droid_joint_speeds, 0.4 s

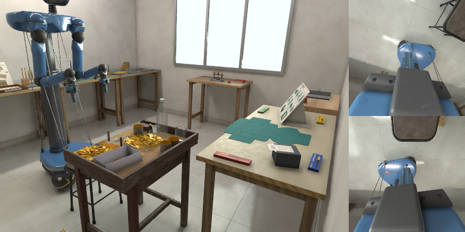R joints -2 -14 126 0 -107 3, 354 -206 106, 9 0 -100, -1 -100 0, 0. L joints -2 -14 126 0 -107 2, 354 206 105, 9 0 -100, 0 -100 0, 0. Torso joints 720. Base. Camera 1779 -1698 596, -34 89 -30, 93 36 2

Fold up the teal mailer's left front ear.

[0.01, 0.00, 0.00, 0.00, 0.00, -0.01, 1.00, -0.01, 0.00, 0.00, 0.00, 0.00, 0.01, 0.99, 0.000, 0.116, 0.294, -0.181]
